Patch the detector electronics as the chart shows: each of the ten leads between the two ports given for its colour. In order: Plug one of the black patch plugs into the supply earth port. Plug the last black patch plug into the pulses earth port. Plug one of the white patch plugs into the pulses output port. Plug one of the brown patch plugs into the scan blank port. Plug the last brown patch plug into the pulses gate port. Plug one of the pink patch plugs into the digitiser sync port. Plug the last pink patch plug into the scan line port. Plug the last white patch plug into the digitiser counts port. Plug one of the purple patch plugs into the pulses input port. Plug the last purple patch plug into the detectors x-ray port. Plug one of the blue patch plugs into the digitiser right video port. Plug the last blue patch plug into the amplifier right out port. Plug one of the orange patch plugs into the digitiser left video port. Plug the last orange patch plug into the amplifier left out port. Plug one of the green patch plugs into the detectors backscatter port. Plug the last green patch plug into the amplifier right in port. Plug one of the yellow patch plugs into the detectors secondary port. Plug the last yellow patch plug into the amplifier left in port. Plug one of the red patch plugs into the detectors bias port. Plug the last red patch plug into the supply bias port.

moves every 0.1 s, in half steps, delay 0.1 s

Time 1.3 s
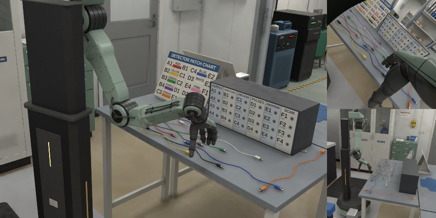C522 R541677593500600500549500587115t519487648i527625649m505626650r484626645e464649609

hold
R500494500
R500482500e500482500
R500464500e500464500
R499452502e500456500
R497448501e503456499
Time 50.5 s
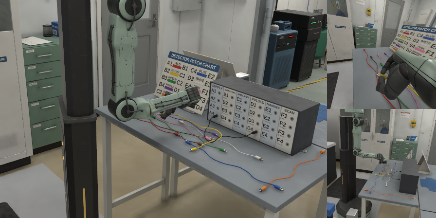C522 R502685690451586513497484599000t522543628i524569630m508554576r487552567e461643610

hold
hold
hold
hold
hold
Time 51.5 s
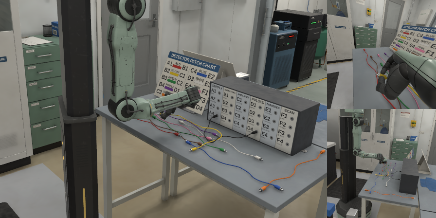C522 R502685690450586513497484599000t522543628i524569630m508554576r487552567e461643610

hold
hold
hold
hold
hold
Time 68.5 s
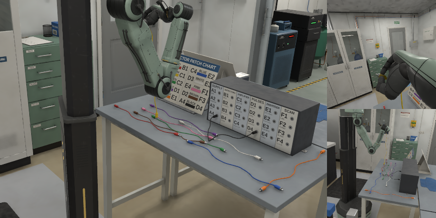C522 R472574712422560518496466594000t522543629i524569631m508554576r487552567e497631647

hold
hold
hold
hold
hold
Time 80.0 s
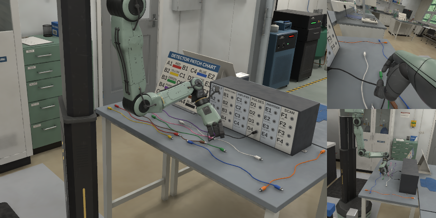C522 R575691650539592506514501401016t522532629i523581631m508553589r487548580e476642621

R597502432499546499500
R590504436499544499500
R578504446499540499500
R565506456500538500500
R549510467500530500500
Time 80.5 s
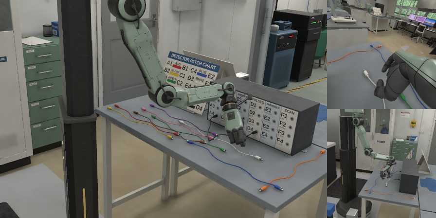C522 R600693632539591489470501405016t522532629i523581631m508553589r487548580e507632632

R530512479499520499500
R513508491499512499500
R503502497500504500500
hold
hold
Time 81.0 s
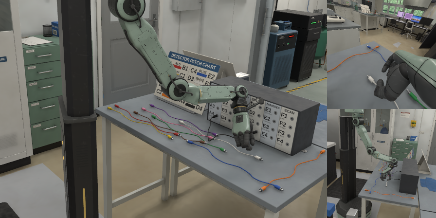C522 R604695629538591484460500408016t522532629i523581631m508553589r487548580e515627634

R513508497
R525518492500498500500
R532526488
R535532485500498500500
R526536490
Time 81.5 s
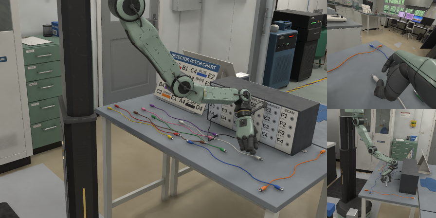C522 R610699627538591484461500408016t522532629i523581631m508553589r487548580e520624635

R514534495
R506526498
R500518500
hold
R500502500
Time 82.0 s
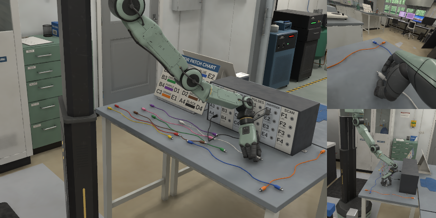C522 R613707626538591484462500408016t522532629i523581631m508553589r487548580e528617637

hold
Rt500502500i500498500
Rt500505500i501495500
Ri501495500
Ri501495500
Ri500495500
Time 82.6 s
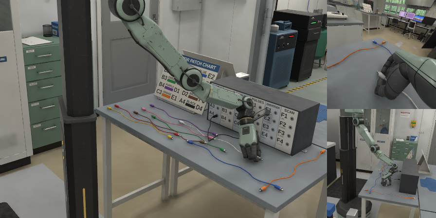C522 R613707626538591485462500407009t522536629i524576631m508553589r487548580e528617637

Rt500501500i500495500
Rt500502500i501495500
Rt500503500i501495500
Rt500503500i501495500
Rt500500499i500498499
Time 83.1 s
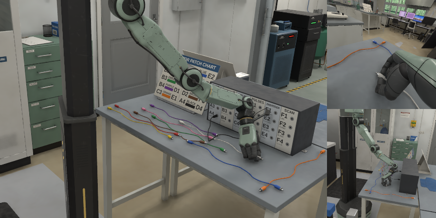C522 R613707626538591485462500407004t522538629i525570631m508553589r487548580e528617637

Rt500503497i500496497m500500497r500501497
Rt501506496i501494495m500500496r500500496
Rt501507497
Rt501508498i501493498m500500496r500500497
Ri501494498m500500496r500500497
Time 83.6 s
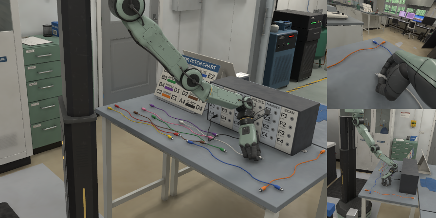C522 R613707626538591485462500407001t522540627i525567629m508553585r487548576e528617637

Ri501493498m500500496r500500497
Rt502508497i502492496m500500496r500500497
Rm500500496r500501497
R500492500
R500482500i501492496m500500497r500501497
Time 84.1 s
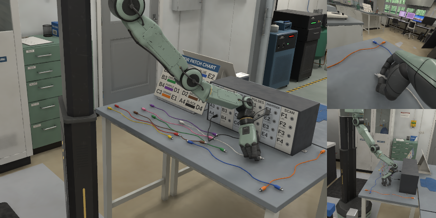C522 R613707626538591485462500407000t522541628i526567631m508553579r487549571e528617637

R499470499
R497460497m500501498r500501498
R495448497499498501500
R490438495r500502499
R485434492500498500500
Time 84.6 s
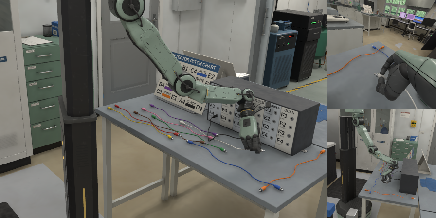C522 R612695625537592485463500407000t522541628i525567631m508554576r487551568e522622634

R478432490500498500500
R472432490500496500500
R465434488499494499500
R458438486497490500500
R452444494499484501500
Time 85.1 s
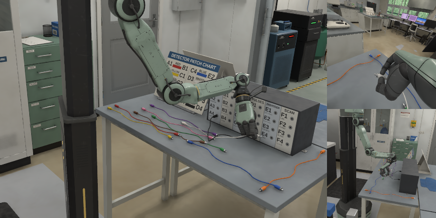C522 R604677623539591487467501406000t522541628i525567631m508554576r487552568e510630630

R446454511499474501500
R447468528499464501500
R473492556499452501500
R502516584500444503500
R527530594500444503500
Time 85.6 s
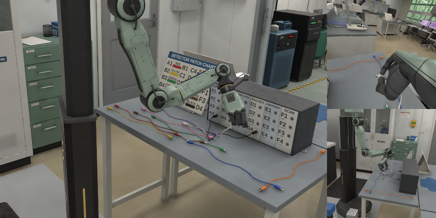C522 R594668632539592500501500400000t522541628i525567631m508554576r487552568e493638625

R544538595499446501500
R554540591500448500500
R557542586501450501500
R555542577501452501500
R552538564500458500500
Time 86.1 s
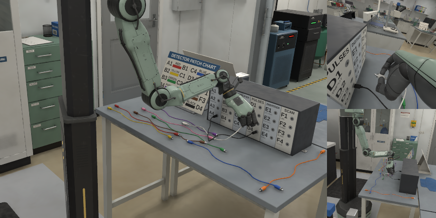C522 R606679657532593517549500413000t522541628i525567631m508554576r487552568e495637629

R540530545501470499500
R525522528501482499500
R513510515501490499500
R505502506
hold
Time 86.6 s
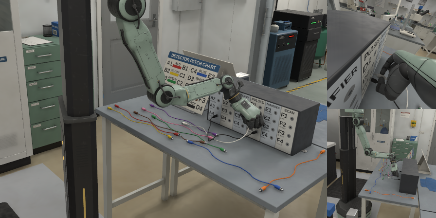C522 R614686667527593523565500424000t522541628i525567631m508554576r487552568e500635632

Rt503508497
hold
hold
R503500503500504500500t503510496i501491495
R507500505500506500500t503515493i502486491
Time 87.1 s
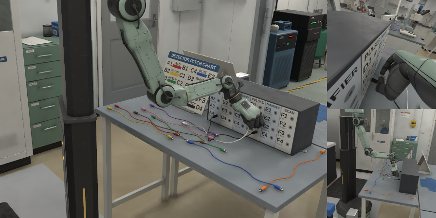C522 R614686667528593524565500424000t523541628i525567631m508554576r487552568e500635632

R508500506t504516493i503485491
R507500507500502500500t503517493i502484491
R505500506i501484490
R505498503t504516492
R505498503
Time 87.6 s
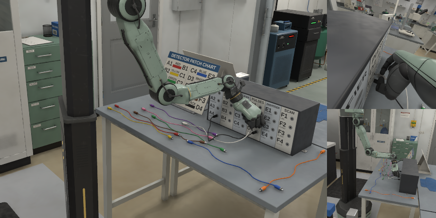C522 R616686668528593523563500422000t522542629i526567631m508554576r487552568e503633634

hold
R505498503
R507498505
R508498506
R508498506
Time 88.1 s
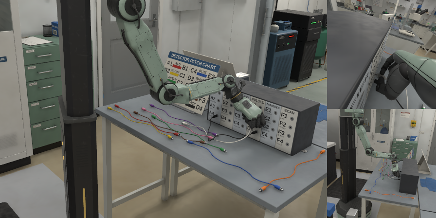C522 R616686669528593523563500422000t522541629i526567631m508554576r487552568e503633634

R509498508
R509498508
R511496509
R512498511
R513498512
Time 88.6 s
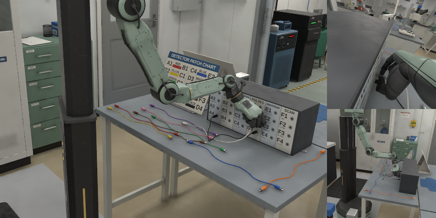C522 R617686669528593523563500422000t521542629i526567631m508554576r487552568e504632635

R515496514
R516496515
R515498514
hold
Rt503516492
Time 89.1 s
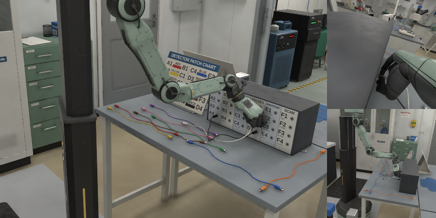C522 R618686670528593522563500422000t521542629i526567631m508554576r487552568e506631636

hold
hold
R507500505t503512494i501487493
R499496499t501504499i500495498
R482480492500502500500t501500500i501500500
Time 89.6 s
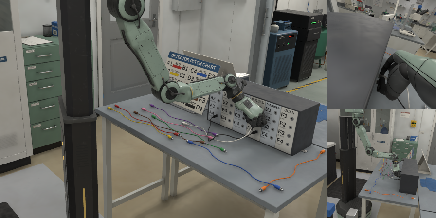C522 R618685670529593523563500422000t520542629i524567632m508554576r487552568e505631635

R463464485499504501500t501499500i501500499
R423468480497506503500t500499499i501500498
R389484478498508504500t500497500i500504499m500499503r500499502
R377500479498510504500t501494500i499508500m500499507r500498506
R376512481497512505500t501491502i498510500m500500507r500499506
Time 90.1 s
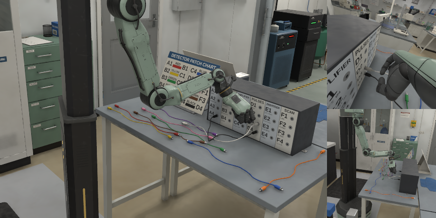C522 R599679666529594521559500419003t521540628i526569631m508553578r487551569e493637630

R378520483495514507500t501490501i497511500m500500507r500499507
R378524483497516508500t501492500i498509500m500500507r500499506
R378526483495518510500t501496499r500498505
R378528486495520510500t501500499
R383532486495524512500t500501500m500500501
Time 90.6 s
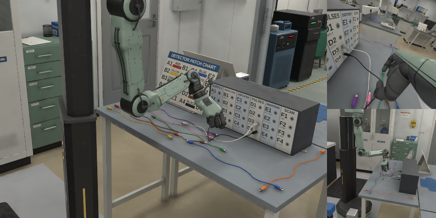C522 R565685661526596513546500411020t522528629i523583631m508553588r487549579e473642620

R395536487495528515500
R425540491495526515500m500500501
R458538498496524514500
R482524500498514510500
hold
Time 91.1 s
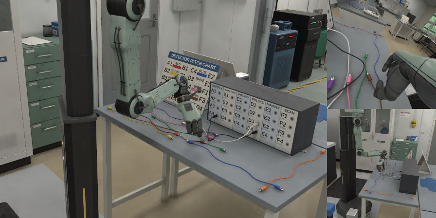C522 R544694658519598504524500403020t522529629i523583631m508553590r487548579e469643616

hold
hold
R514514504501502501500
R531530510
R535542512
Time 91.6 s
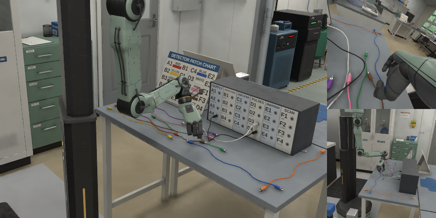C522 R546697658517598504523500403020t522529629i523583631m508553590r487548579e470643618

R528546510
R515538505500500500500
R503528500
R499514499
hold
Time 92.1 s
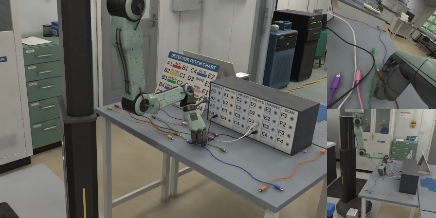C522 R551707660516599504523500403020t522529629i523583631m508553590r487548579e474642622

hold
Rt500502500i500498500
Rt500505500i500495500
Ri501495500
Ri501495500
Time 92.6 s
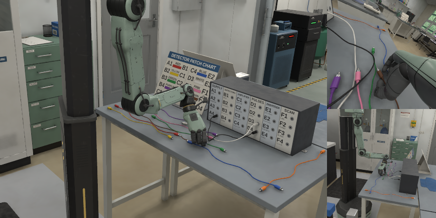C522 R551707660517599504523500403015t522532629i523580631m508553590r487548579e474642622

Ri501494500
Rt500501500i500495500
Rt500502500i500495500
Rt500503500i501495500
Rt500504500i501495500
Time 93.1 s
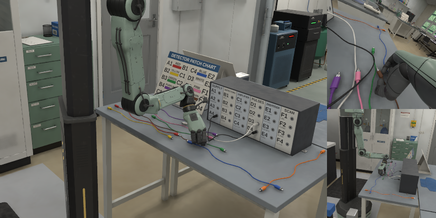C522 R551707660517599504523500403008t522536629i524573631m508553590r487548579e474642622

Rt500504500i501494500
Rt500501500i500494500
Rt500501498i500498498m500500499
Rt501506497i501494496m500500496r500501497
Rt501510496i502491495r500500496
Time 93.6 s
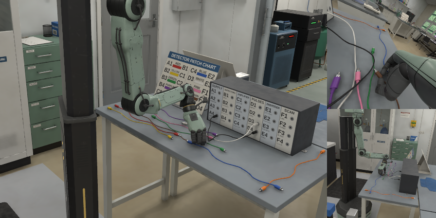C522 R551707660517599504523500403003t522538629i525567631m508553589r487548579e474642622

Rt501508497i501493497m500500496
Rt500504499i500496499m500500496r500500497
Rm500500496r500500497
Rm500500496r500500497
Ri501496498m500500496r500501497
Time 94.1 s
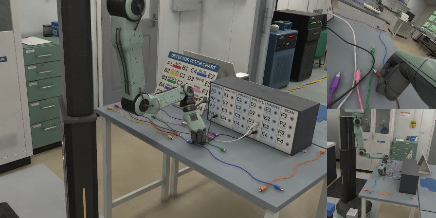C522 R551707660517599504523500403001t522540629i525566631m508553582r487549573e474642622

Rr500501497
Rt501502499i500500499m500500501r500500501
Rt500498500i499507500m500498505r500499505
Rt500495500i498512500m500499505r500499507
Ri499511500r500500507
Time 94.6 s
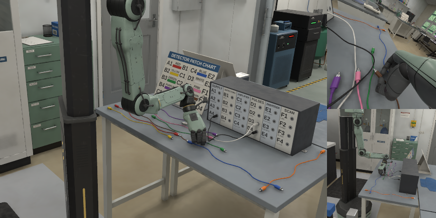C522 R551707660517599504523500403003t522539628i524570630m508552583r487548574e474642622

Rm500500503
Ri500502500m500501505
hold
hold
R500496500
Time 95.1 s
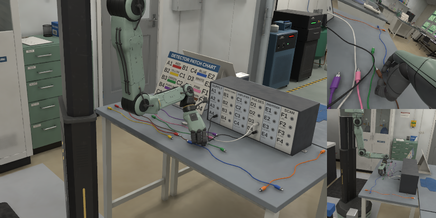C522 R551707660517599504523500403012t522535629i523578630m508553589r487549580e474642622

R501492501
R508494503
R514500504
R511504503
R503506500
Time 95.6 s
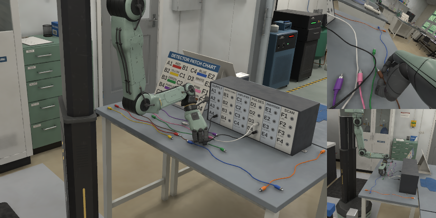C522 R553706661517599504523500403012t522535629i523578631m508553589r487549580e475642623

R499504499
R499502499
hold
Rt500503500i500497500
Rt500505500i500495500
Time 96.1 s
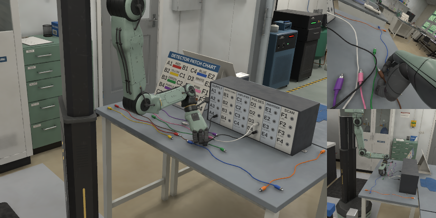C522 R553707661517599504523500403012t522535629i523578631m508553589r487549580e475642624

hold
Ri500495500
Rt500497500i500499500
Rt500499499i500498499m500500499r500500499
Rt501502498i501497498m500500496r500500496
